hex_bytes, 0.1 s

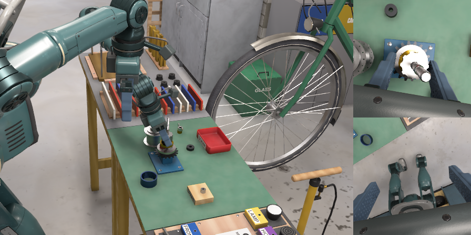R -77 488 859, 0 100 0, 5 0 -100, 110. L 20 803 1193, 41 91 8, 21 0 -98, 50. Base. Camera 904, 3 52 85, 100 -7 0

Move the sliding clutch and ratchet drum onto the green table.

8008008008008008000007FB7FE8028008008008C1800800800
